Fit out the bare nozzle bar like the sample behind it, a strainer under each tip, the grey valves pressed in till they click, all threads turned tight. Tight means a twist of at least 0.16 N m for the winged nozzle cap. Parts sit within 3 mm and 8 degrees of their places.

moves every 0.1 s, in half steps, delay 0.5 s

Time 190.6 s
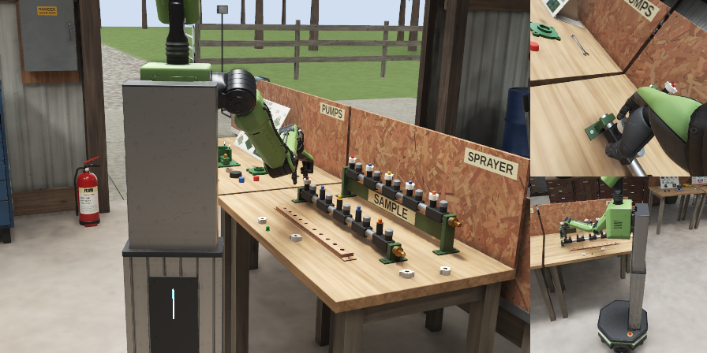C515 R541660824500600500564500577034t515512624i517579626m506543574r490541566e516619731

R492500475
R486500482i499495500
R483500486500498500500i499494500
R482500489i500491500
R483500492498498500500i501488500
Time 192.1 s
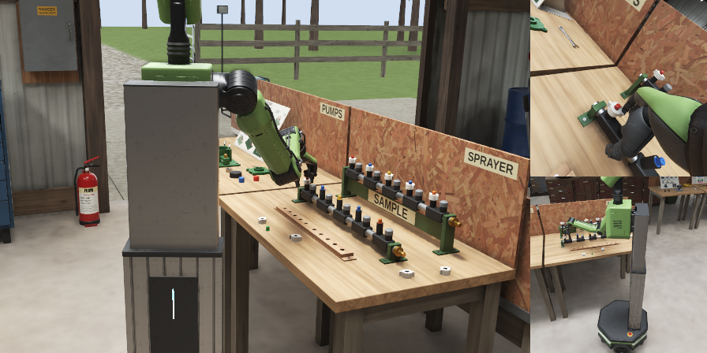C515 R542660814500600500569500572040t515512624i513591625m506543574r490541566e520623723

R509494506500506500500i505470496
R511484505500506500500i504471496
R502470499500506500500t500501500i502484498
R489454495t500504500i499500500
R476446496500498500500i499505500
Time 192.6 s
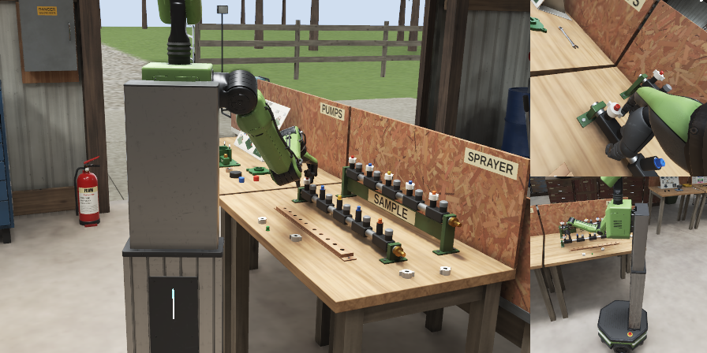C515 R543660815500600500569500572037t515512624i514585625m506543574r490541566e520623723

R455458497500490500500t500505500i498511501
R436478501500482500500t500501500i499498500
R428498499500476500500t500504500i500490499m500500499r500500499
R433508498500476500500t500502500i500496500m500501500r500499500
R449512498500482500500t500506500i500498500m500500499r500500499
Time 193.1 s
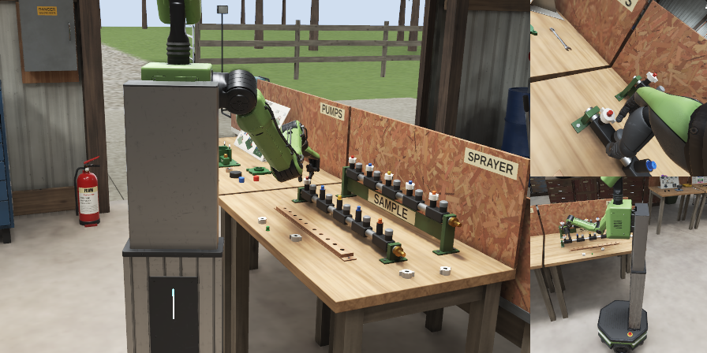C515 R543652815500600500572500569029t515515624i516575625m506543574r490541566e521621726

R467516498500488500500t500500501i500503500m500500501r500500501
R485514501t500499500
hold
hold
hold
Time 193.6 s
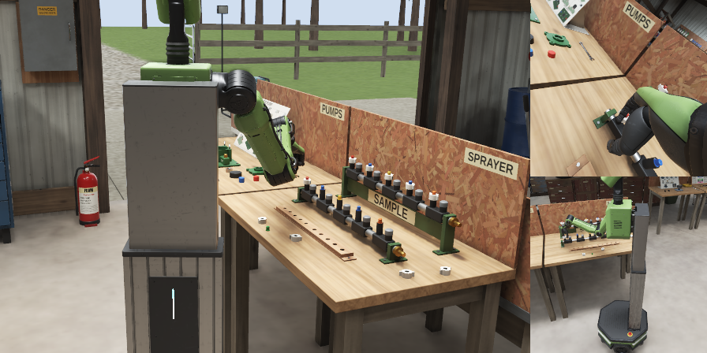C515 R527651815500600500558500581023t515520624i515573625m506544574r490540566e514625724

hold
B493500493
B479500478
R501498494 B463501460
B453502447
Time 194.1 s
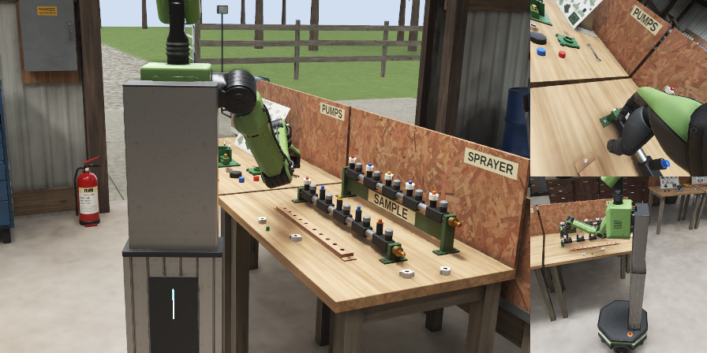C515 R526653815500600500556500583025t515519624i515575625m506543575r490540567e513626723

B450503445
R499498498 B456502452
B469501468
B486500486
R497504512
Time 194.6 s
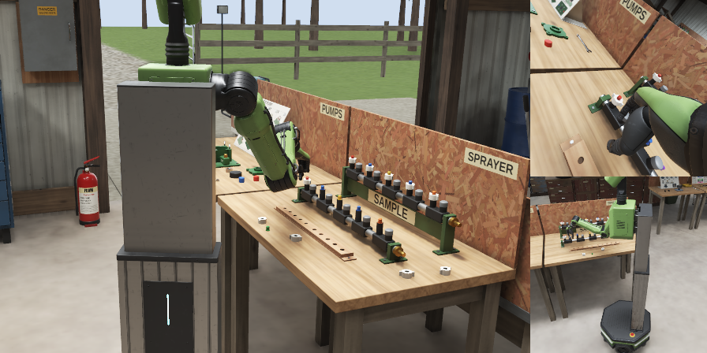C515 R540653793500600500564500577025t515519624i515575625m506543575r490540567e519626703

R500504508
hold
hold
R499496496500500500500
hold
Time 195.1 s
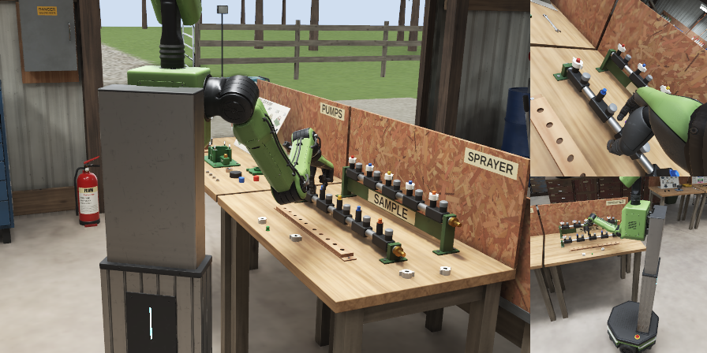C515 R552652768500600501572500570025t515519624i515575625m506543575r490540567e522626681

hold
hold
hold
hold
R493506486
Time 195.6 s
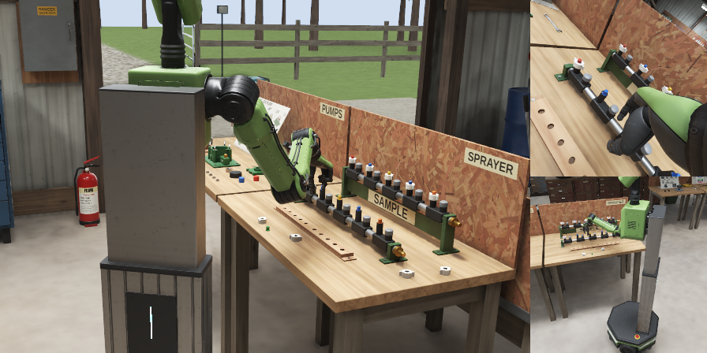C515 R552652769500600500572500570025t515519624i515575625m506543575r490540567e522626682

R484514471
R475522449
R467528430
R462534419500498500500
R461536416
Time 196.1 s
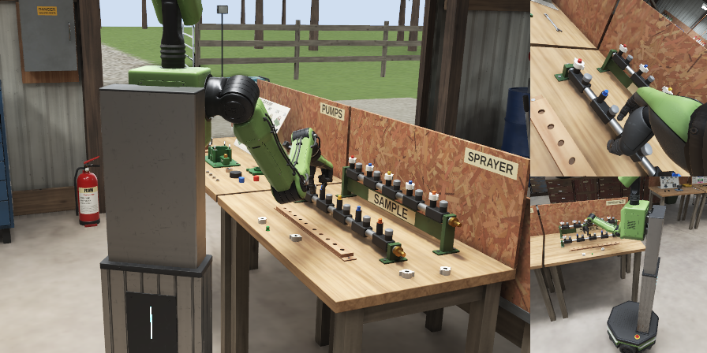C515 R551653768500600500572500570025t515519624i515575625m506543575r490540567e522627681

R460536418500496500500
R458538418498492500500
R458538418498490500500
R460538420500490500500
R464538429500488502500
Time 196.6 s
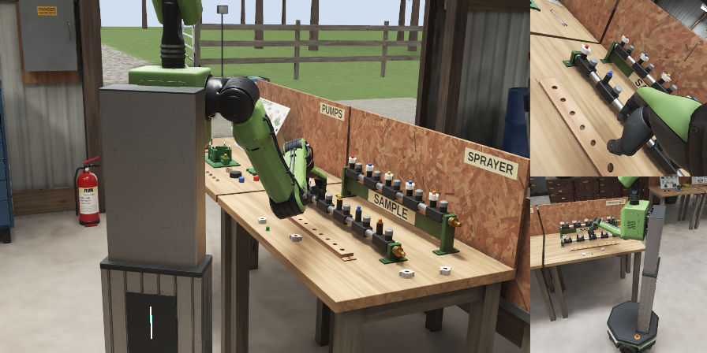C515 R543660750500600501571499570025t515519624i515575625m506543575r490540567e520634662

R469536441500488502500
R478530462500490500500
R487524478500492500500
R494514492
hold
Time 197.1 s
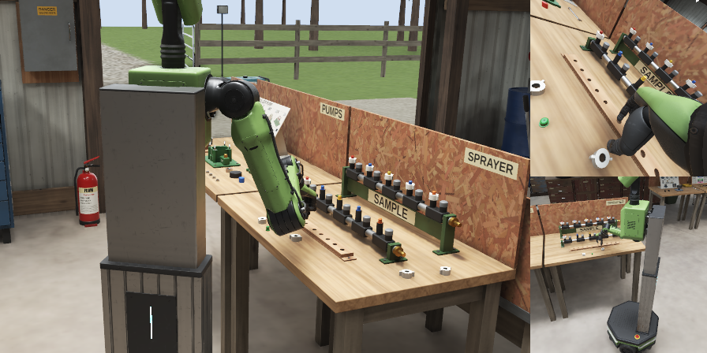C515 R533670729500600500565500576025t515519624i515575625m506543575r490540567e518635637

hold
hold
R500500500
hold
hold
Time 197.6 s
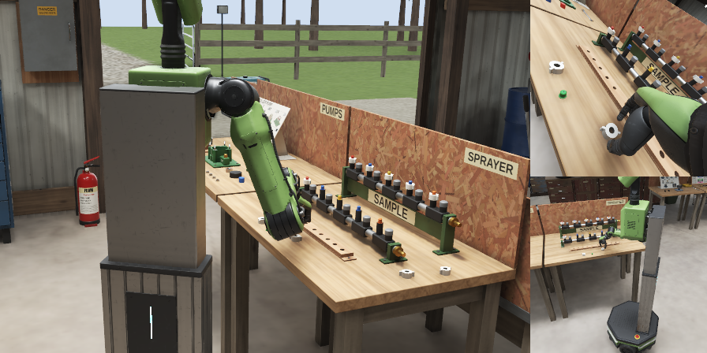C515 R530675724500600500560500580025t515519624i515575625m506543575r490540567e517634629

R501506504
R502514511
R502522509500498500500
R499526504500496500500
R500522500500496500500
R500514500
R500508500
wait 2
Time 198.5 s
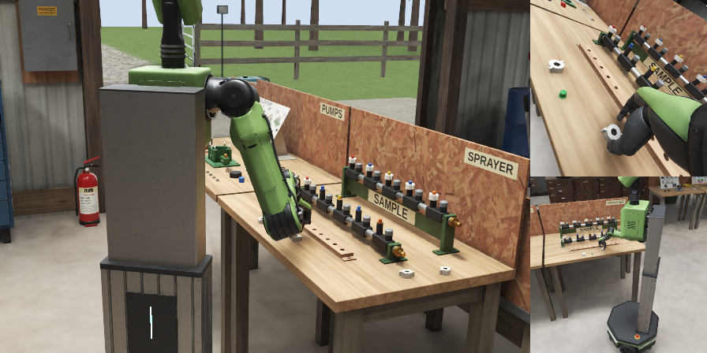C515 R531678725500600500559500581025t515519624i515575625m506543575r490540567e515635631

Rt500504500i499497500
Rt500505500
Rt500505500i500496500
Rt500504500i500496500
Rt500504500i500496500
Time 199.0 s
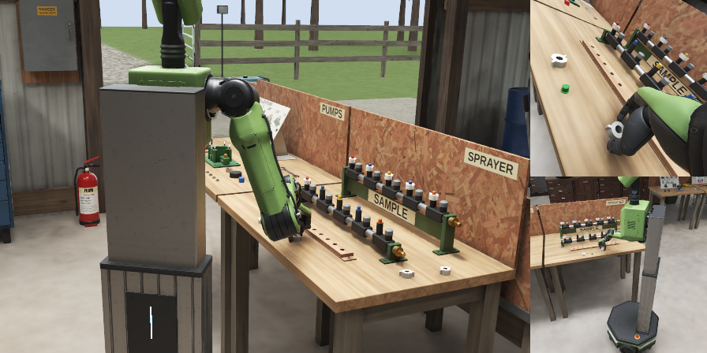C515 R531681725500600500558500581025t515519624i515575625m506543575r490540567e515635631

Rt500504500i500496500
Rt500504500i500496500
Rt500501500i500496500
Rt500503499i500497499m500500499r500500499
Rt500507498i501493498m500500497r500500497
Rt501512497i502490497
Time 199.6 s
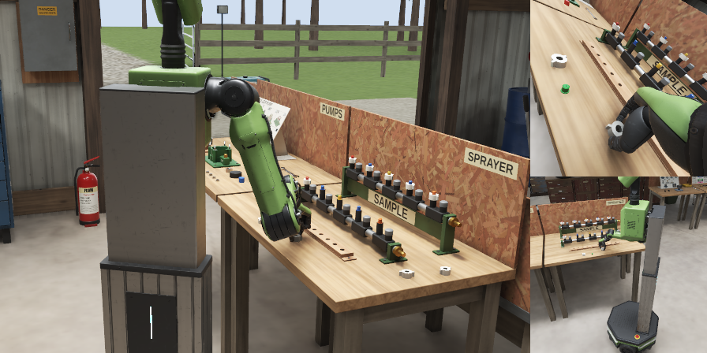C515 R531681725500600500558500581015t515526624i515570625m506543574r490540567e515635631

Rt501511497m500500497r500500497
Rm500500497r500500497
Rm500500497r500500497
Rm500500497r500500497
R500496500m500500497r500500497
R501484502500502500500
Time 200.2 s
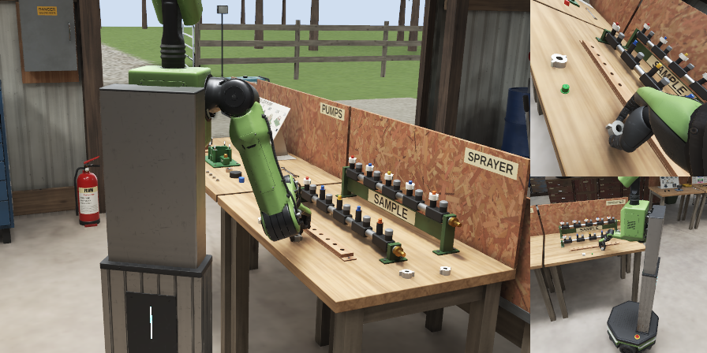C515 R531681725500600500558500581012t515528624i516567625m506543572r490540564e515635631

R507468506500508500500m500500497r500501497
R525454523500516500500
R542446539498524500500
R555444552498528500500m500501498r500501499
R562448558500530500500
